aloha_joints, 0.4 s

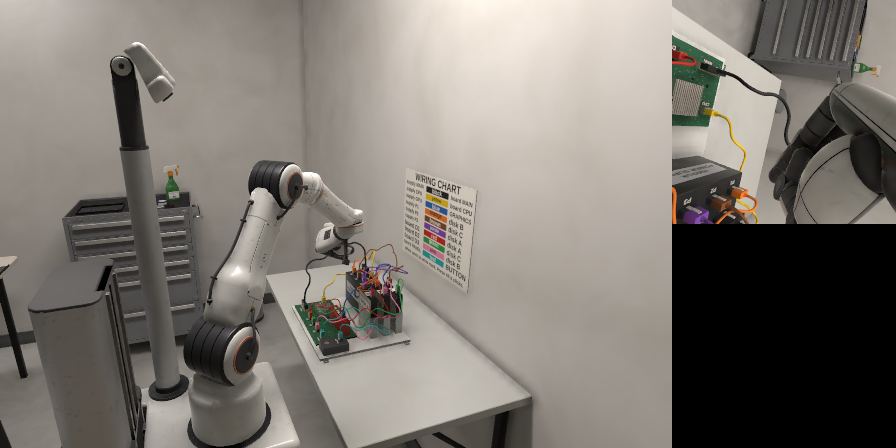R joints -41 29 93 -97 -42 24, 548 587 250, 61 48 -63, -69 71 -13, 0, tips 30 62 114, 24 68 177, 9 62 106, -14 57 94, -32 55 85. Torso joints 535. Base. Camera 17 -750 814, 34 89 -29, 93 -36 -1
[-0.722, 0.504, 1.626, -1.698, -0.732, 0.416, 0.00, 0.030, 0.062, 0.114, 0.024, 0.068, 0.177, 0.009, 0.062, 0.106, -0.014, 0.057, 0.094, -0.032, 0.055, 0.085, 0.535, 0.000, 0.000, 0.000]

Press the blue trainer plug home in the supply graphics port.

[-0.633, 0.553, 1.511, -1.995, -0.954, 0.499, 0.00, 0.031, 0.063, 0.114, 0.025, 0.067, 0.177, 0.009, 0.062, 0.106, -0.014, 0.057, 0.095, -0.032, 0.056, 0.085, 0.535, 0.000, 0.000, 0.000]
